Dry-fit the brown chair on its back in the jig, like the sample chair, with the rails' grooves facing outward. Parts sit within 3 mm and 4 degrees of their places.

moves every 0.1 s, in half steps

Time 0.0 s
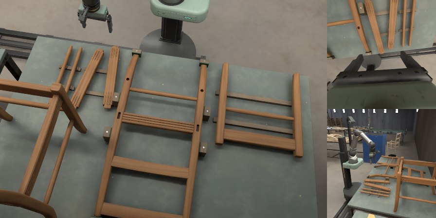C564 R432762476500600500402500519110e490676540

R500500500500500500486
R503526495500498502500
R506564487502496502480
R507590481502494502500
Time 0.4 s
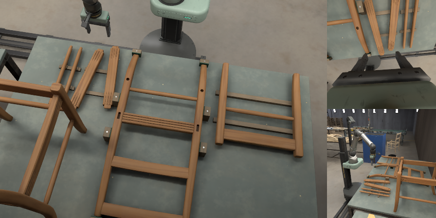C564 R432771474499600501401499517081e489677537

R507596481503494504487
R509594482500494502500
R511594480500494502500
R511594482500492500500
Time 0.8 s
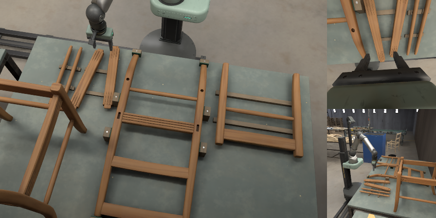C564 R434792470498600502401497512068e485683528

R513594479500492500500
R511592480498494500500
R513594479498492498500
R511594482497492496500
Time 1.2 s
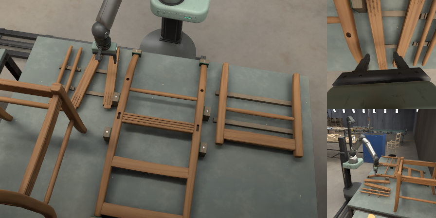C564 R437813465499600501400499506068e479692519

R511594482497492496500
R508568486
R503530493
hold
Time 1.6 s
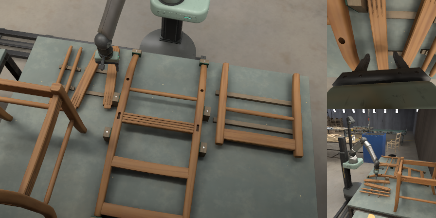C564 R438825463500600500400500504068e475700513

hold
R500506500
R500542500
R502578500500498500500
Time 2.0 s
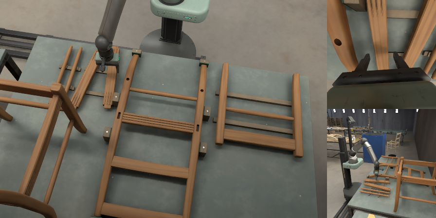C564 R438831463500600500400500504068e474702511

R502580500
R500560500
R500534500
hold
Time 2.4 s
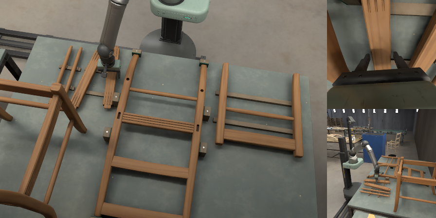C564 R438842463500600500400500503068e470711507

R500498500
R500498500500500500460
R500500500500500500460
R500500500500500500460
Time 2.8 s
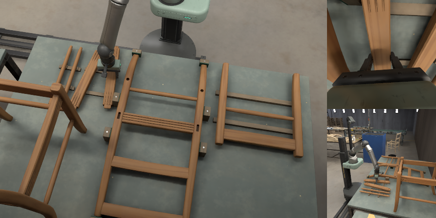C564 R438842463500600500400500503049e470710507

R500500500500500500490
R500494500500502500490
R506460499500508498490
R516422497500516498500
R524416498501526496500
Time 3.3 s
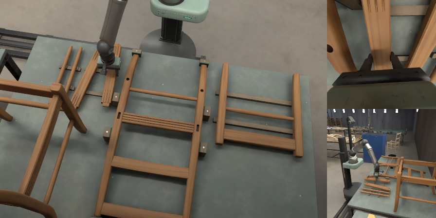C564 R440833463501600500400501509049e473705509

R530430497503532495500
R534442496503534495500
R538448495503534495500
R538456495503536495500
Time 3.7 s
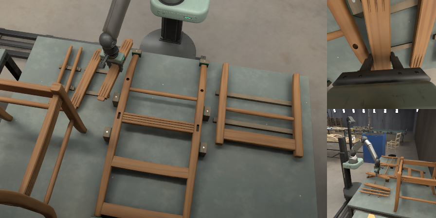C564 R447820462505600502406504535049e481696512

R542460494501536496500
R548464493502534498500
R549468491502534498500
R555472488502536498500
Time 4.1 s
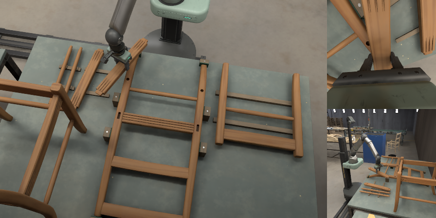C564 R457812460507600501419505559049e490691514

R559474487502536500500
R566476482502534500500
R568478482502534500500
R570482481502534502500
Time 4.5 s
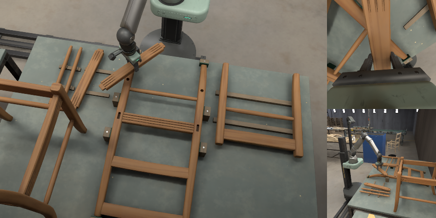C564 R471807457508600501439504579049e500688515

R571484479502534502500
R575488476502534502500
R575490474502534502500
R573496475500534502500
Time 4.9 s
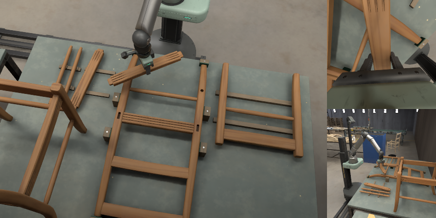C564 R488805452506600501462502592049e511686514

R569502475500536502500
R565508478501536504500
R561514479501534504500
R551524481501534504500
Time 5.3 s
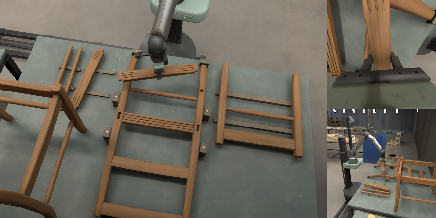C564 R502807447504600500488501599049e521688512

R542534482501534504500
R530548488501530504500
R519560494501526504500
R508556497500516502500
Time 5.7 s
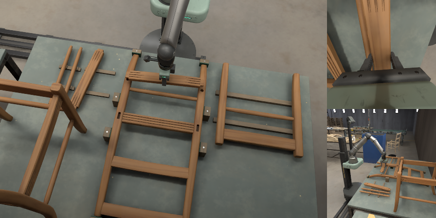C564 R509817444500600500512500599049e528695506

R502540498
R500518500
R500504502
R500498502
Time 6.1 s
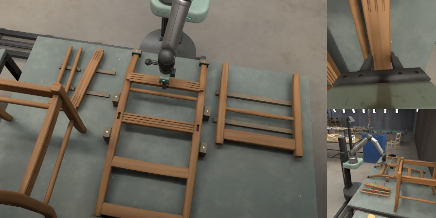C564 R509823444500600500514500599049e528698503

hold
R500500500500500500529
hold
hold
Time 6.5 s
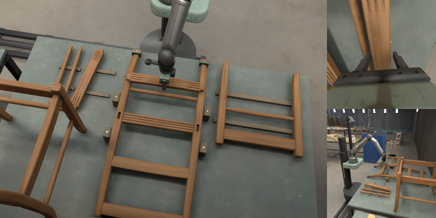C564 R509823444500600500514500599079e528698503

R500500500
R500500500498500500500
R500500498484500503500
R500500498470500503500
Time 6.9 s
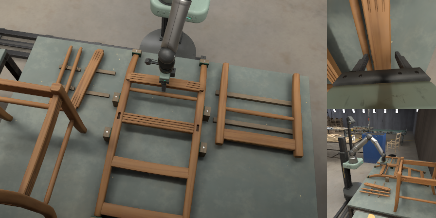C564 R509823444499600495514505599078e528697504

R500500498464500504500
R499500496462500505500
R500500498463500507500
R498500498463500507500
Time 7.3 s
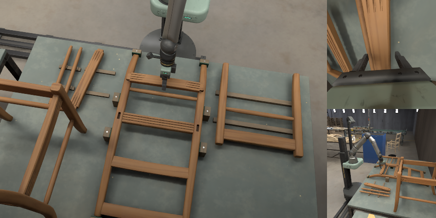C564 R509823443495595468513532594078e522691509

R499500496462500505500
R497498494462500505500
R499498494462500505500
R501498494462500505500
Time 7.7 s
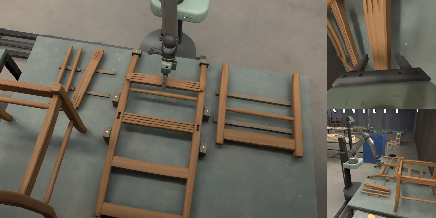C564 R509823442491582443512558581078e505691509

R499498494462500505500
R501498494462500505500
R499498494462500505500
R499498494462500505500
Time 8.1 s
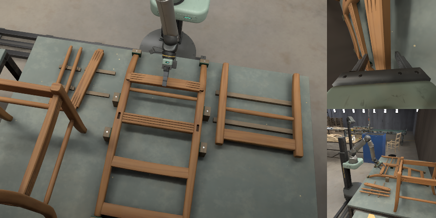C564 R509822441489562422509578561078e498699503

R499498496462500505500e498554458
R499496496463500507494
R499496496463500507500
R499496496462500505488
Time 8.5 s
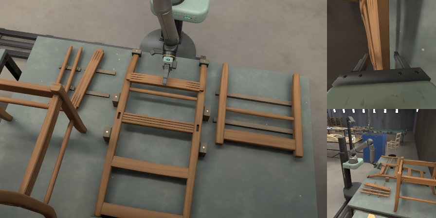C564 R509822440487538408505593537072e498711494

R499496496462500505500
R499494496463500507487
R499494496463500507500
R500496498464500504500
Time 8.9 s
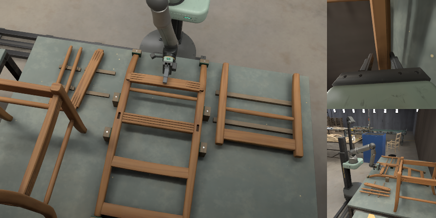C564 R509821440486510402501599510047e498727486

R500498498476500502500
R500498500
hold
hold
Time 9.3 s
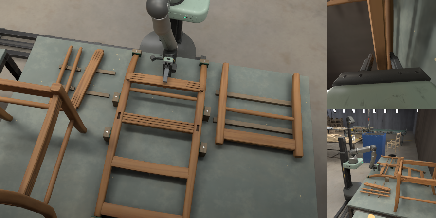C564 R509820440486500401500600500047e498733484

R498500500500500500460
R498500500500500500460
R500500500500500500460
R500500500500500500477
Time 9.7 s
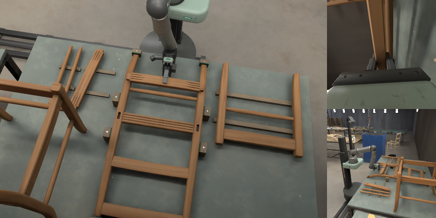C564 R509821440486500401500600500023e498733484

R499492496500500502500
R499460486502500510500
R500424476504500520500
R502414465503500528500
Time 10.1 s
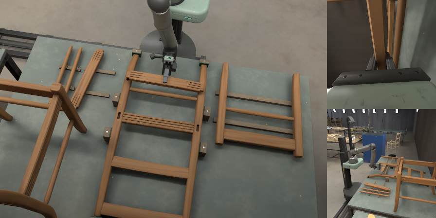C564 R508812437486500401492600502024e500723487

R500420457504500534500
R505426450504500534500
R507428448504502534500
R512432445504500536500
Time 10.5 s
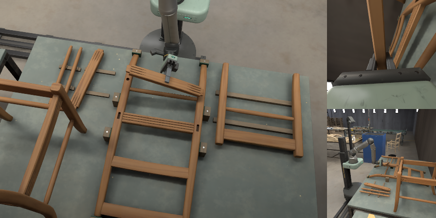C564 R509796426486500401467594505024e507707496

R516436442504500536500
R520440442504500536500
R524442441506500533500
R526446440506500533500
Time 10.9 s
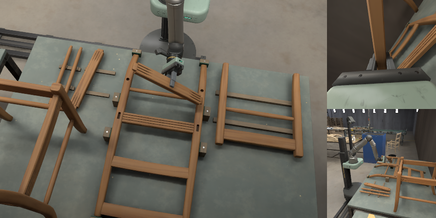C564 R514783413486500401443581509024e514698502

R530450440504500536500
R534458443504500536500
R537460445504500534500
R539468446504500534500
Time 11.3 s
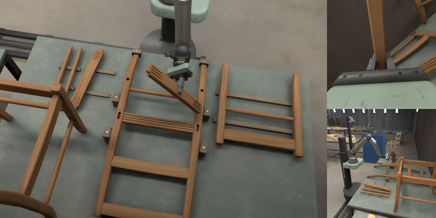C564 R521773400486501401423562511024e521695505

R543472447504500536500
R546478451504500536500
R547484455504500534500
R549490459504500536500
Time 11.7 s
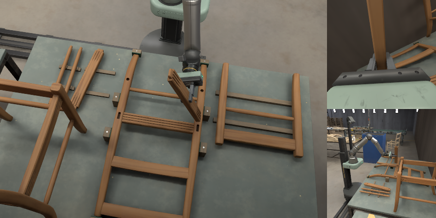C564 R530768389486500401409539513024e529698503

R552496462506500535500
R555502468506500533500
R555510476504500534500
R549522481504500532500
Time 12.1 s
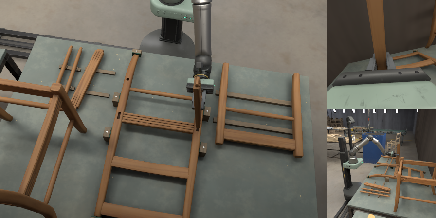C564 R542769382486501401402512514024e538703501

R540532487503500526500
R523522494501500514500
hold
hold
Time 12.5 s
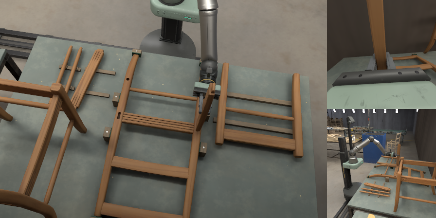C564 R548773380485500401401500515024e543708499

hold
R500514500
R498528500
R498534500
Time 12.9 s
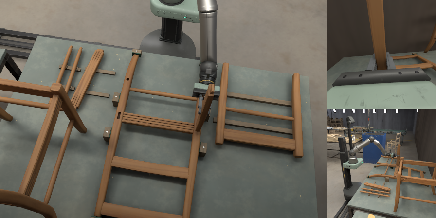C564 R548776380485500401401500515024e543710498

R500530500
R500516500
R500506500502500500500
hold
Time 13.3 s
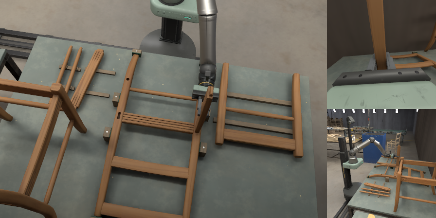C564 R548780380485500401401500515024e544712497

hold
R500508500502500500522
hold
R500506500
hold
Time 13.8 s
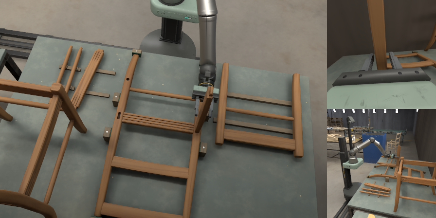C564 R548780380485501401401500515046e544712496

R501498508
R506498546
R507496584502500500503
R482502593510502498500
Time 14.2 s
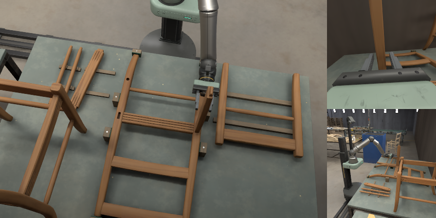C564 R549780389485501401401500515047e544707500

R448514583522506496505
R423522571528508497500
R416526564530510497503
R408528555532510496500
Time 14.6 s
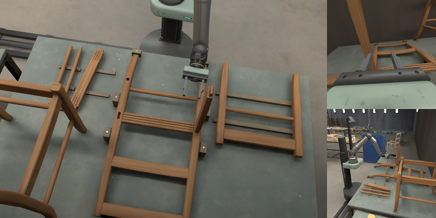C564 R534784405480520404402499520055e538695508

R405528550531508494503
R403530546531508494500
R400530542531508494504
R399530539531506494500
